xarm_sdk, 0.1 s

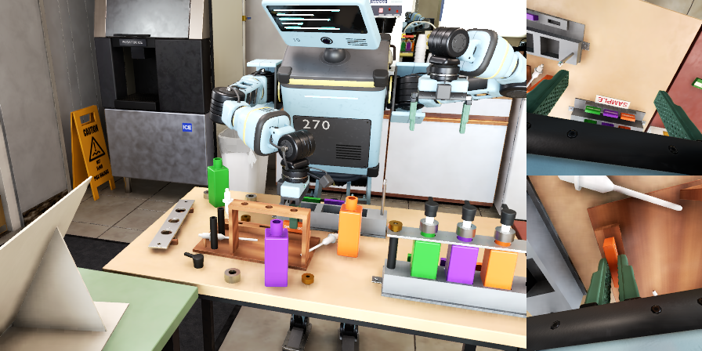R 588 -36 52, -1 0 -100, 100 -7 -1, 11. L 441 300 292, -1 0 -100, 0 100 0, 110. Base. Camera 1664 152 576, -91 -23 -34, -24 97 0
right.set_servo_cartesian([587.8, -35.5, 51.9, -179.3, 0.1, 86.1])
right.set_gripper_position(81)
left.set_servo_cartesian([441.0, 299.8, 291.7, -179.9, -0.3, -179.9])
left.set_gripper_position(850)
base.move(0.0, 0.0, 0.0)

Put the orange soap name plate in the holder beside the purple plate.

right.set_servo_cartesian([587.6, -34.6, 62.9, -179.3, 0.1, 86.6])
right.set_gripper_position(0)
